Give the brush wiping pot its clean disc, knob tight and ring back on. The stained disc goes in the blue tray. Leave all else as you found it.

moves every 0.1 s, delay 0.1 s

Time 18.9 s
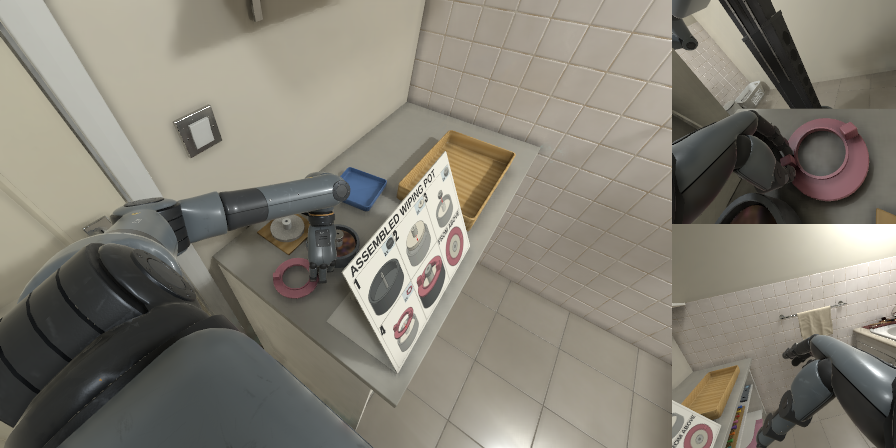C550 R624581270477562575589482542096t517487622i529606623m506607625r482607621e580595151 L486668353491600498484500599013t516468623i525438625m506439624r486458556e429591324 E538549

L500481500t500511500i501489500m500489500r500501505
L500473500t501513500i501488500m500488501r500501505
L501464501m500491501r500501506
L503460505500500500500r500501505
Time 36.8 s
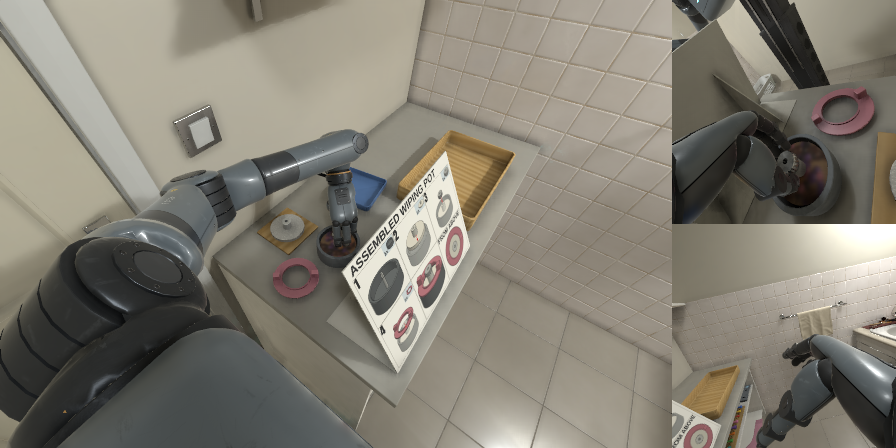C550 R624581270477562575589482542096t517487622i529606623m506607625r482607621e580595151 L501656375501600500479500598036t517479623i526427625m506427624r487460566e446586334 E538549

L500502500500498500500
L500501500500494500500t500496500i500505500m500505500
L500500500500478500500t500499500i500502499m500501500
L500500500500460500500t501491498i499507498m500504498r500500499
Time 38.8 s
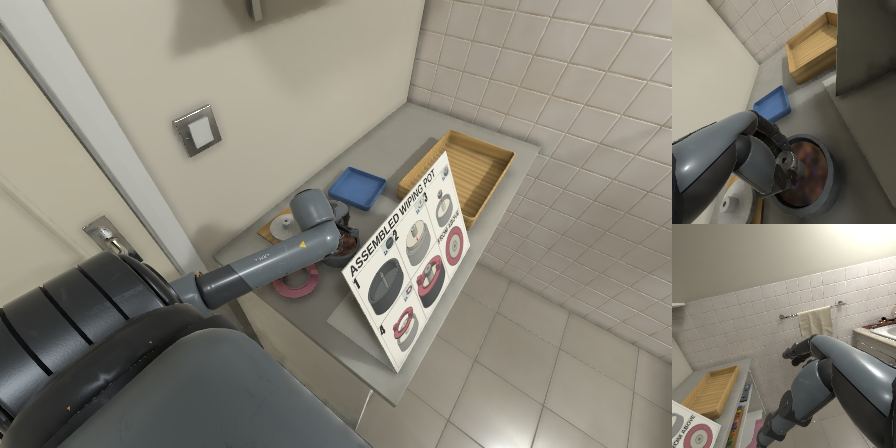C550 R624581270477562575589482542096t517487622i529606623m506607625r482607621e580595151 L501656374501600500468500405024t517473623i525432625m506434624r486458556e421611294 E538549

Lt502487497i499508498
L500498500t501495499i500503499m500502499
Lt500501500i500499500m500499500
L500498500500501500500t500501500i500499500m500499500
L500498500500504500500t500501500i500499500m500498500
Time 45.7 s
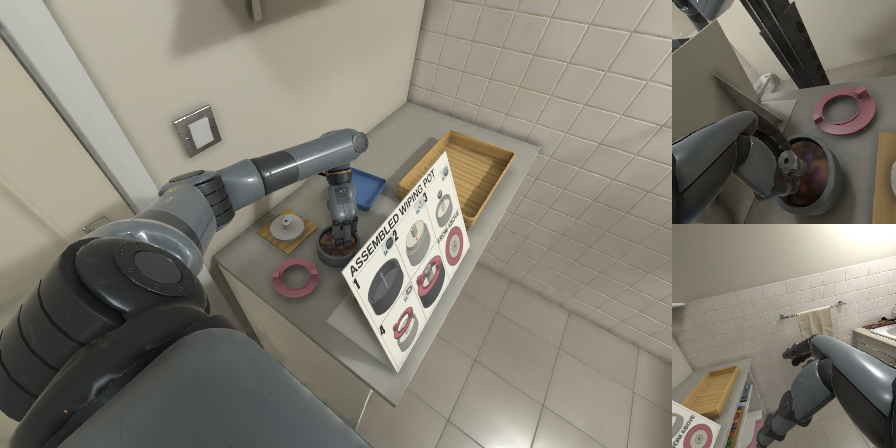C550 R624581270477562575589482542096t517487622i529606623m506607625r482607621e580595151 L502655375501600501479499598036t516480623i526427625m506427625r487460566e446586334 E538549

hold
L500502499t501496500i500503500m500504500
L500503499t501495500i500505500m500505500
L499502500500499500500m500505500
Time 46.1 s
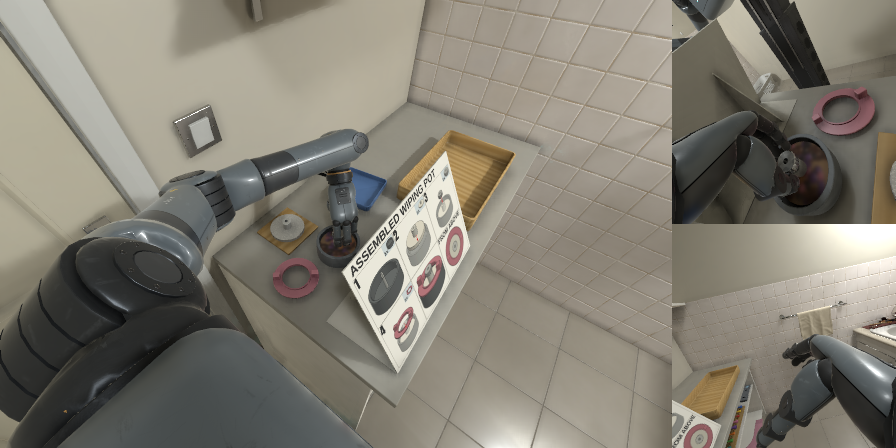C550 R624581270477561575589482542096t517487622i529606623m506607625r482607621e580595151 L501656374501600501479499598033t517478623i526429625m506429625r487460566e446586334 E538549

L500501500500494500500t500496500i500504500m500504500
L500500500500477500500t500494499i500503499m500503499
L499500500500460500500t502480494i499510497m500509496r500500498e467501488
L498500500499452499500t504467488i499516495m500514494r500500497
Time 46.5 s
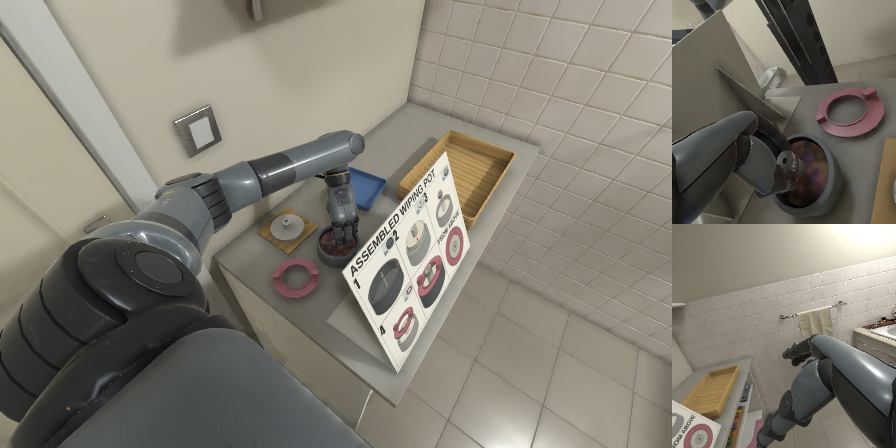C550 R624581270477561575589482542096t517487622i529606623m506607625r482607621e580595151 L501656374500600501464499593026t517476624i525432625m506433625r487460566e442587332 E538549

L499500500499450499500t504469488
L499499499500449499500t504470489i499517495m500514495r500500497
L499499499500449499500t505473490i499516495m500513495r500500497
L499500499500450499500t505476492i499515496m500511496e462490477
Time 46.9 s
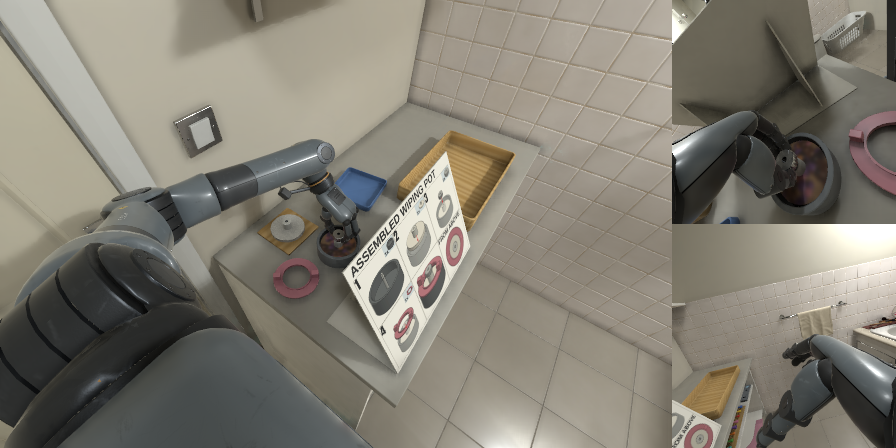C550 R624581270477561575589482542096t517487622i529606623m506607625r482607621e580596151 L501656375499600501411499545022t515472623i525432624m506435624r487460563e425587324 E538549

L500500499500451499500t505480494i499512497m500509497r500500497e469498475
L500500498500453499500t503483495i499510497m500508497e479513470
L500499498500454498500t502487497i499509498m500506498r500499497
L501499498501453499500t502488497i499508498m500505498e500537463
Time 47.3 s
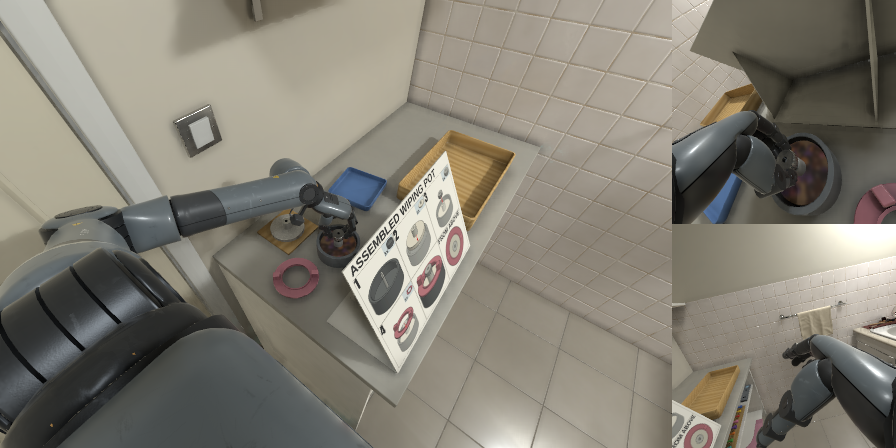C550 R624581270477561575589482542096t517487622i529606623m506607625r482607621e580595151 L501656375499600500403499474023t517473623i525432624m506435624r487460559e412588313 E538549

L501499499501451499500i499509498
L501499499501450499500r500499499
L501499500501450500500t502486497m500506498
L501499500501466500500
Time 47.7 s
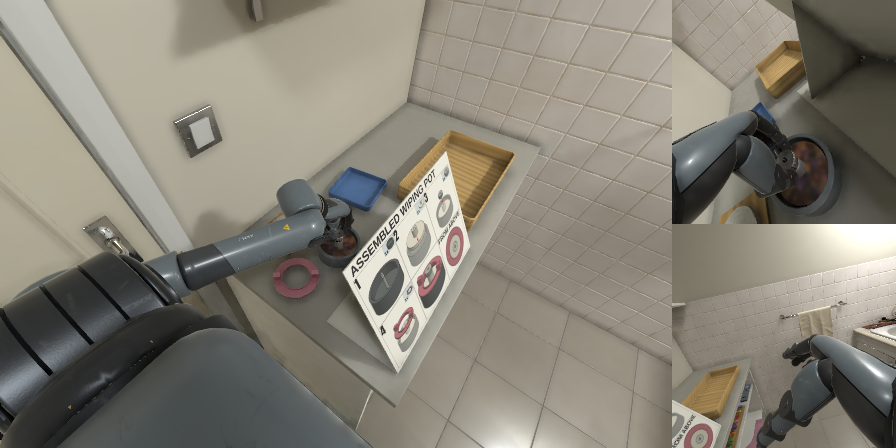C550 R624581270477562575589482542096t517487622i529606623m506607625r482607621e580595151 L501656374501600500444500417024t517473623i525432625m506434624r487459557e417605298 E538549

L501499500501486500500
hold
hold
Lt502488497i499507498m500504498r500499500
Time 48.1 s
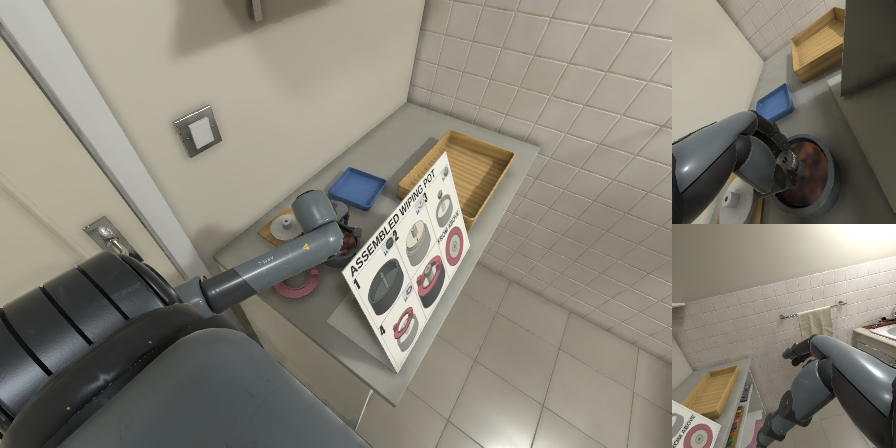C550 R624581270477562575589482542096t517487622i529606623m506607625r482607621e580595151 L501656374501600501472501404024t516474623i525432625m506435624r487458557e424612293 E538549

L500498500t501495499i500503499m500502499
L500498500500501500500t500501500i500499500m500499500r500501500
L500498500500506500500t500501500i500499500m500499500r500501500
L500499500500523501500t500502500i500498500m500498500
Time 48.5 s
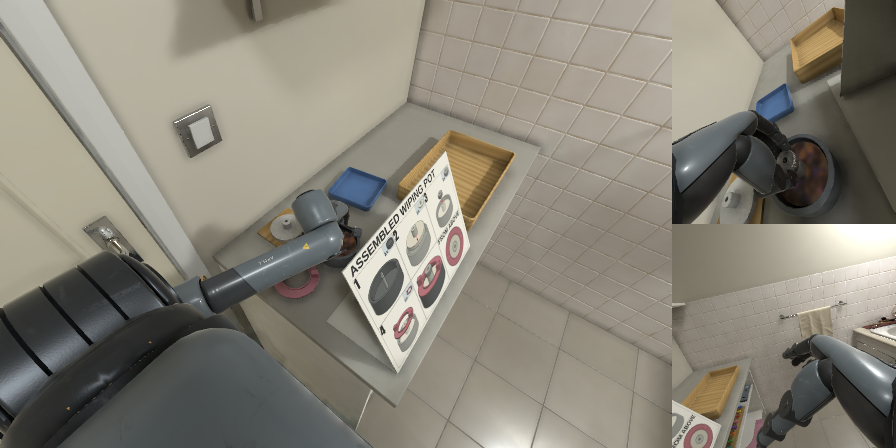C550 R624581270477562575589482542096t517487622i529606623m506607625r482607621e580595151 L501656374501600500470501405027t516475624i526431625m506434624r487458557e422612293 E538549

L500500500500540501500t500502500i500498500m500498500
L500500500500549500500t500504500i500496500m500496500
L499500500500550500500i500498500m500496500r500500501
L499500501500548500500r500501504
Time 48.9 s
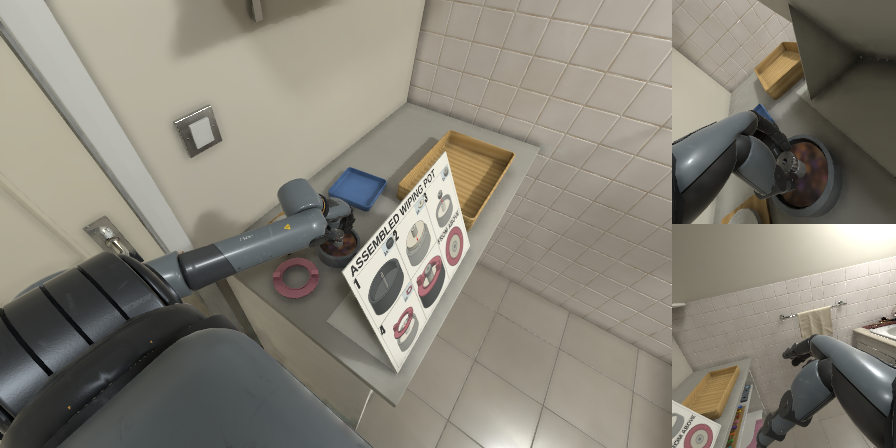C550 R624581270477561575589482542096t517487622i529606623m506607625r482607621e580595151 L501656374499600501428500430031t516478624i526429625m506431624r487458557e414600302 E538549

L499500501499546500500m500498500r500502506e503464536
L499500502499547500500r500502506
L501499501500549500500r500500505
L501498500500550500500r500500504
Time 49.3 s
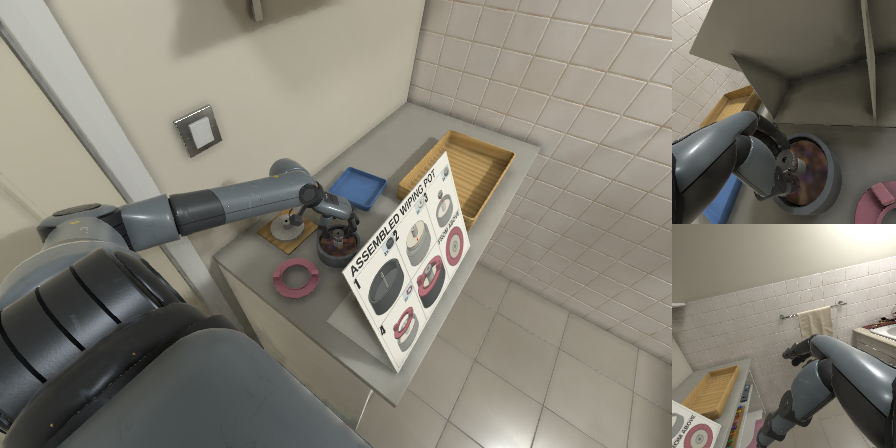C550 R624581270477561575589482542096t517487622i529606623m506607625r482607621e580595151 L501656375499600501400499502036t516480624i526427625m506427624r487460563e417585320 E538549

L501499499499551500500
L501499499499551501500
L501499499499551501500
L501500499500551501500
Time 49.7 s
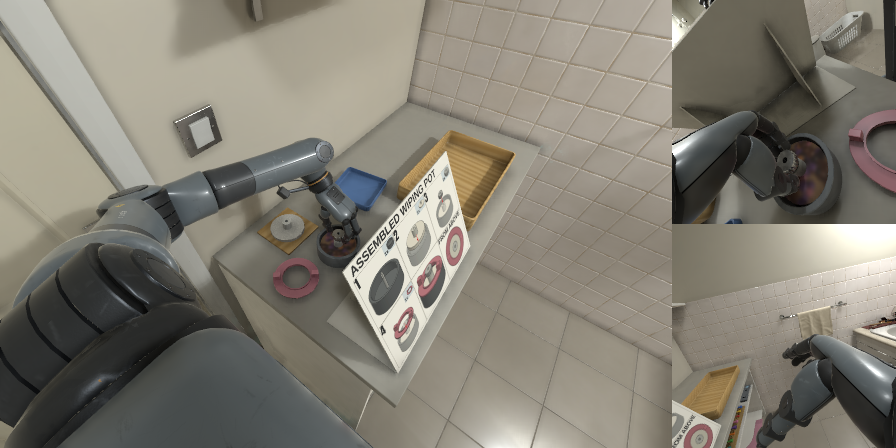C550 R624581270477562575589482542096t517487622i529606623m506607625r482607621e580595151 L501655375501600501422500562036t516480624i526427625m506427624r487460566e429587327 E538549

L501500499500549502500
L500499499500534502500
L500499499499514501500
hold
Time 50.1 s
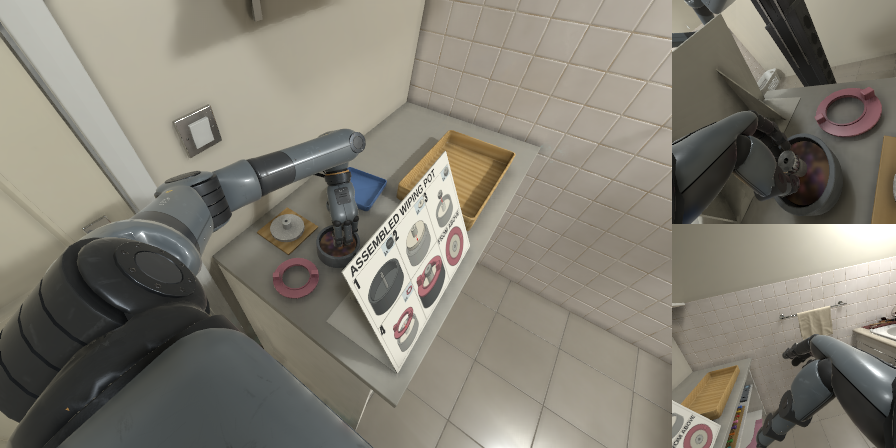C550 R624581270477562575589482542096t517487622i529606623m506607625r482607621e580595151 L501655374501600501478499598036t516480624i526427625m506427624r487460567e445586334 E538549

L499500500
Lt501498500i500502500m500501500
L500501500t501495500i500505500m500505500
L501502500t500495500
